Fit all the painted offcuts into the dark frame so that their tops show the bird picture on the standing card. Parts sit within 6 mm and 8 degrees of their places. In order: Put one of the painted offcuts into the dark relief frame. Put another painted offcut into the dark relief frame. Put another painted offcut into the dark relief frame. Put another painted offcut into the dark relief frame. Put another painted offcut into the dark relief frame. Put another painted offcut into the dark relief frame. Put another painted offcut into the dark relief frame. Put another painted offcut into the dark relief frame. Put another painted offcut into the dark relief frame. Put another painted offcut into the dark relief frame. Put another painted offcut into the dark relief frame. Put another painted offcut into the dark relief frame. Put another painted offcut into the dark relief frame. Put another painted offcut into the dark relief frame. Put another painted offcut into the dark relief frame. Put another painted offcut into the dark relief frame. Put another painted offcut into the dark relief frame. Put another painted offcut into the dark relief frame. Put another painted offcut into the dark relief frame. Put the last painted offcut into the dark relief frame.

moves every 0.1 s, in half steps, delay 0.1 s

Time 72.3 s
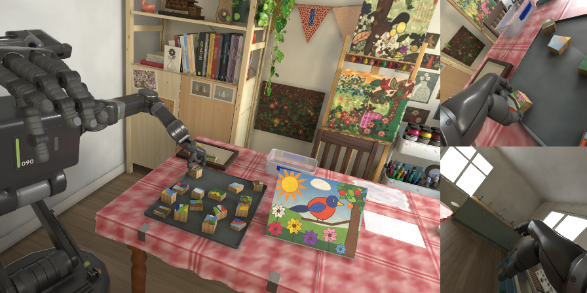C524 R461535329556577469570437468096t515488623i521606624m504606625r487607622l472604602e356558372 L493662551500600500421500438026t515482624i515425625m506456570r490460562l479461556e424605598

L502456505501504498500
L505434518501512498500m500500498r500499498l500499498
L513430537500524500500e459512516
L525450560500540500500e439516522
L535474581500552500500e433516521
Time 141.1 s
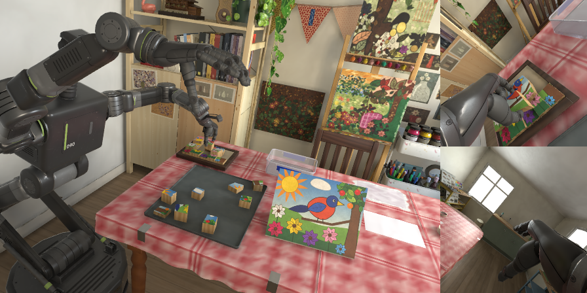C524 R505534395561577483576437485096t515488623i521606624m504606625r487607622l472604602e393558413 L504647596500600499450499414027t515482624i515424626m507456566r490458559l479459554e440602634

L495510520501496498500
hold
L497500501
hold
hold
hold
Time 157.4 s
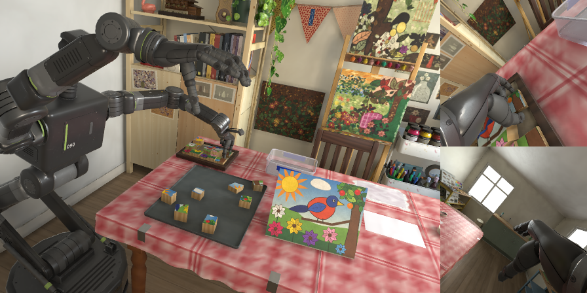C524 R505534395561577483576437485096t515488623i521606624m504606625r487607622l472604602e393558413 L529664603501600501458501409035t515488625i515419626m507457571r490459561l478460555e452605624

L498464499499500502500t500499500r500501505
L497438496r500500502l501501503
L498424490l500500502e505474494
L500438467500502500500
L504464440500504500500
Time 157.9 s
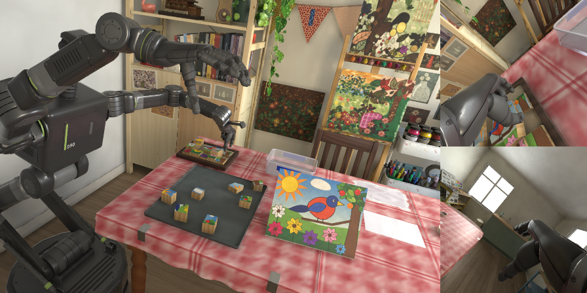C524 R505534395561577483576437485096t515488623i521606624m504606625r487607622l472604602e393558413 L529653602500600500458500409034t515487625i515419626m507457574r490460566l479461559e452602624

L508488402500506500500
L512496375500506500500
L514498354500508500500
L514498343500508500500e561494394
L513498340500508500500e556492385
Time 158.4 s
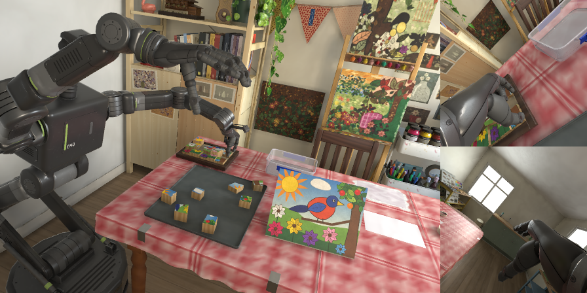C524 R505535395561577483576437485096t515488623i521606624m504606625r487607622l472604602e393558413 L532651577500600500454500411034t515487625i515419626m507457574r490460566l479461559e461600612

L513496340501508498500e550494375
L514498343501510498500e544502368
L514500352500508500500e531504369
L510514370500508500500e521510380
L509522396
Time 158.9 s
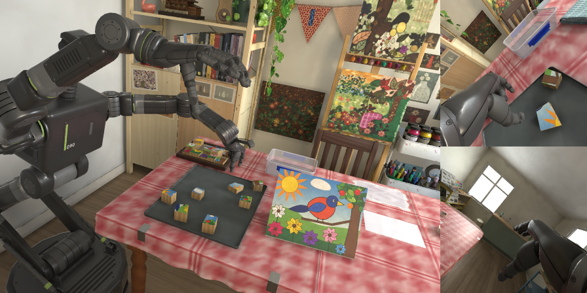C524 R505535395561577483576437485096t515488623i521606624m504606625r487607622l472604602e393558413 L536651541499600501448500415034t515487625i515419626m507457574r490460566l479461559e473600584

L504528435498504499500
L502522468498502499500
L501512489
hold
hold
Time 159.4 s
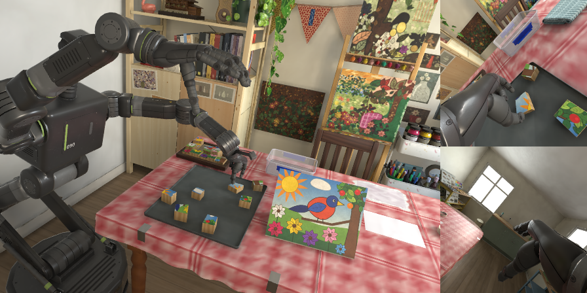C524 R505534395561577483576437485096t515488623i521606624m504606625r487607622l472604602e393558413 L538656528500600500446500416034t515487625i515419626m507457574r490460566l479461559e474602569

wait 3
L498498504
hold
L498498504
hold
hold
L497508501
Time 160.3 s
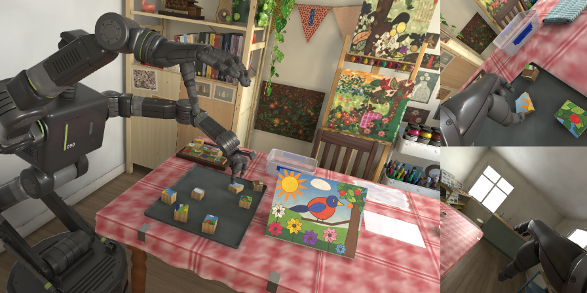C524 R505535395561577483576437485096t515488623i521606624m504606625r487607622l472604602e393558413 L538656529500600500446500416034t515487625i515419626m507457574r490460566l479461559e474603569

L497518501
L497530501
L499532502
L499532502
L497528501t500498500i501503500
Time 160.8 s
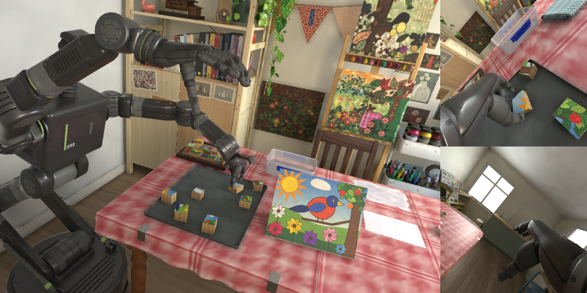C524 R505535395561577483576437485096t515488623i521606624m504606625r487607622l472604602e393558413 L538661529500600500446500416034t515487625i515419626m507457574r490460566l479461559e474605569

L497520501t500495500i501505500
L497510501i500505500
L499504502t500496500i500505500
Lt500496500i500505500
Lt500498500i500503500
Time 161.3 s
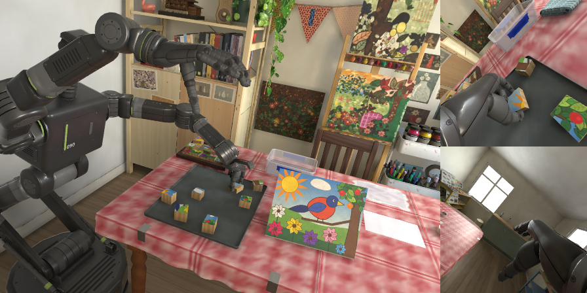C524 R505534395561577483576437485096t515488623i521606624m504606625r487607622l472604602e393558413 L538666529500600500446500416028t515483625i515423626m507457574r490460566l479461559e474608569

Lt500494499i500505499m500500498r500499498l500499498
Lm500500497r500500497l501500497
Lt500492499i501507499m500500497l501499497
Lm500500497r500500497l501499498
L497490501500502500500m500500497r500500497l500499498
L497478501m500500497
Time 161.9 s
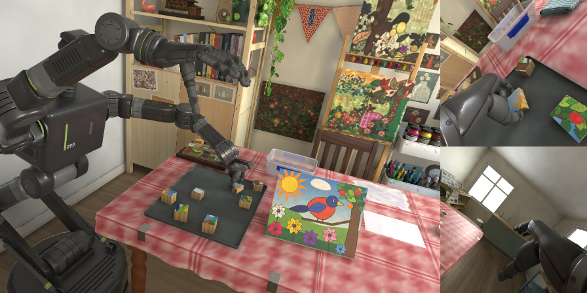C524 R505535395561577483576437485096t515488623i521606624m504606625r487607622l472604602e393558413 L538666529500600500446500416027t515482625i515425625m507456570r490460562l479460556e474608569

L497452507498506499500m500500497r500499498l500499498e501472516
L491424515498514499500e499458535
L485414533500528500500e495452566
L477426549500544500500
L471456566500558500500
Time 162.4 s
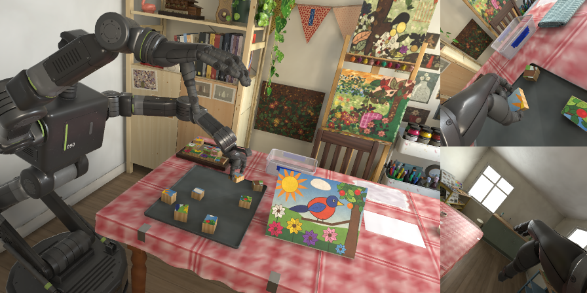C524 R505534395561577483576436485096t515488623i521606624m504606625r487607622l472604602e393557413 L536653532500600500436500423027t515482625i515425625m507456566r490459560l478459554e474601576

L467478575500568500500
L464492580500572500500
L462496581500574500500
L463496580500574500500e427504627
L462498581499576502500
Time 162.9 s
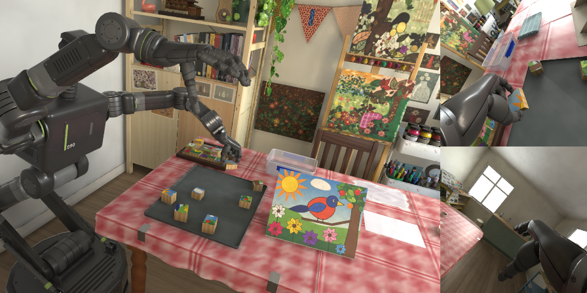C524 R505534395561577483576437485096t515488623i521606624m504606625r487607622l472604602e393558413 L528649550501600500405501469027t515482625i515425625m507456566r490459560l478459554e464599607

L462498581499574502500
L462498581500574500500
L463498580500574500500
L464498580500576500500
L464498580500576500500
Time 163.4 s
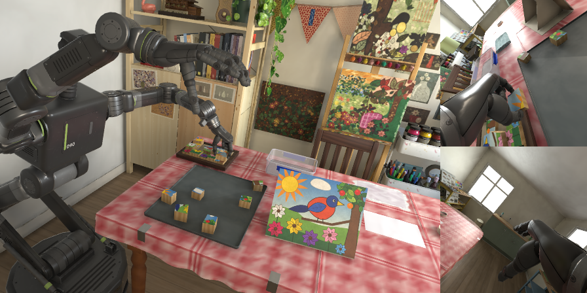C524 R505534395561577483576437485096t515488623i521606624m504606625r487607622l472604602e393558413 L519649569500600500404500528027t515482625i515425625m507456566r490459560l478459554e443602632

L464496580500576500500
L463496580500574500500
L464496580500576500500
L463498580500576500500
L463498580500576500500
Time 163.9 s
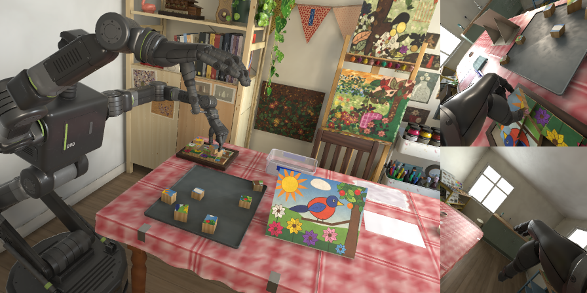C524 R505534395561577483576437485096t515488623i521606624m504606625r487607622l472604602e393558413 L511649588500600500437500578027t515482625i515425625m507456566r490459560l478459554e429604641

L463498580500576500500
L463498580502576501500
L463498580502576501500t501493499r500499499
L462498577501574503500
L466504568501568503500
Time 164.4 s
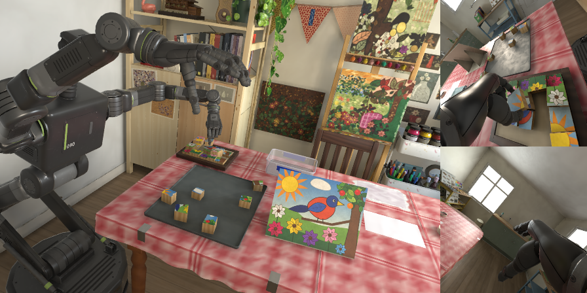C524 R505534395561577483576437485096t515488623i521606624m504606625r487607622l472604602e393558413 L503649607501600499492501600027t515482625i515425625m507456566r490458559l478459553e428604642

L472514555501556503500
L479522539502540501500
L487522523504524502500
L492516512504512502500
hold
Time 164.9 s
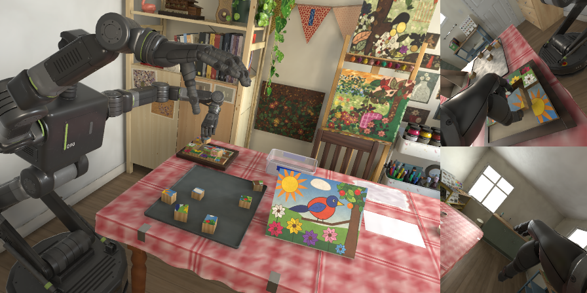C524 R505535395561577483576437485096t515488623i521606624m504606625r487607622l472604602e393558413 L498653617500600499527500596026t515482624i515425625m507456566r490458559l479459553e432604639

hold
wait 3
L497496496
hold
hold
hold
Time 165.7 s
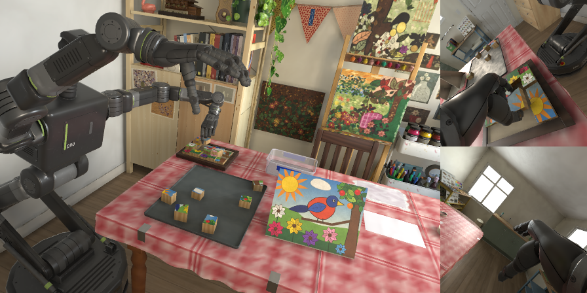C524 R505534395561577483576437485096t515488623i521606624m504606625r487607622l472604602e393558413 L498654617500600500528500596026t515482624i515425625m507456566r490458559l479459553e433604639

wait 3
L496498498498500499500
L496500498
L496506498
L496510498499500497500
L496516500
L493520501
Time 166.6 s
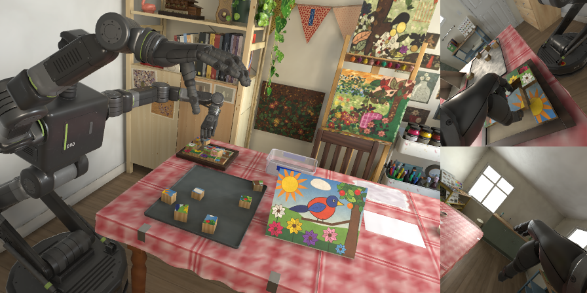C524 R505534395561577483576437485096t515488623i521606624m504606625r487607622l472604602e393558413 L498655617500600499528501596026t515482624i515425625m507456566r490458559l479459553e432604639

L494520499
L496514498
L498506499
hold
hold
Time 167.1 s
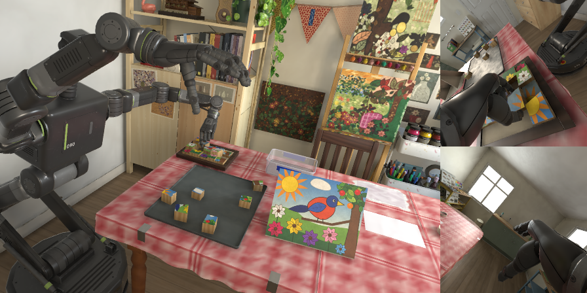C524 R505534395561577483576437485096t515488623i521606624m504606625r487607622l472604602e393558413 L497660617501600499528501596026t515482624i515425625m507456566r490458559l479459553e432605640

hold
L498500499
L496502498501500503500
L496508494
L494510490
L495510491
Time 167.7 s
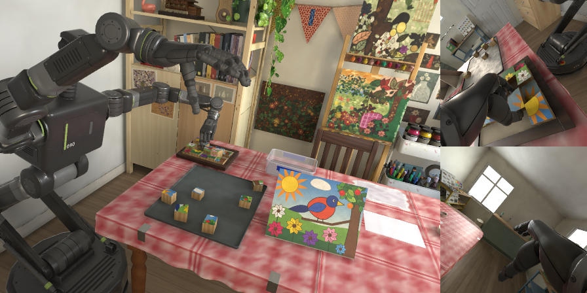C524 R505534395561577483576437485096t515488623i521606624m504606625r487607622l472604602e393558413 L497661617500600499528501596026t515482624i515425625m507456566r490458559l479459553e432605639

L495506496
hold
hold
hold
Lt501495499i500505499
Lt500498500i500502500
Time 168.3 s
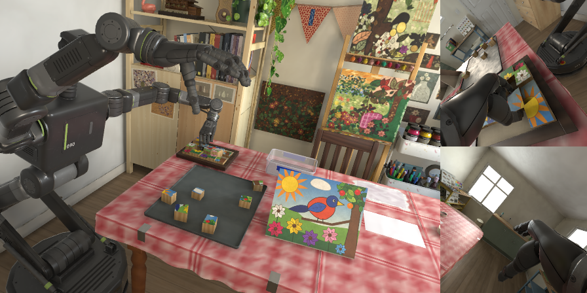C524 R505534395561577483576437485096t515488623i521606624m504606625r487607622l472604602e393558413 L497663616500600499528501596026t515482624i515425625m507456566r490458559l479459553e432605639

Lt500501500i500499500
Lt500501500i500499500
Lt500502500i500498500
Lt500502500i500497500
Lt500503500i500497500
Lm500500503r500500502l500500502
Lm500500505l500502503
Lm500500506
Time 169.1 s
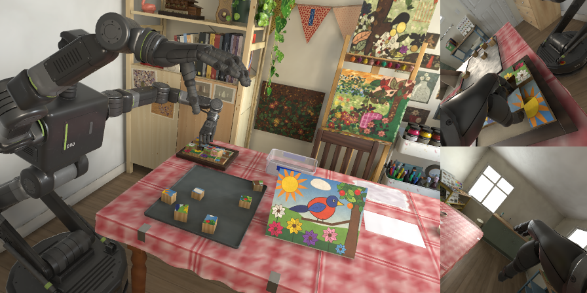C524 R505535395561577483576437485096t515488623i521606624m504606625r487607622l472604602e393558413 L497663616500600499528501596033t515486624i515420625m507456567r490458559l478459554e432605639

L498496499m500500505r500500502l500500502
L498484499l500500502
L499468497501500498500r500500502
L501444494501498498500r500500502l500500502
L506430487501496498500t500497500i500502500r500502503l501501502
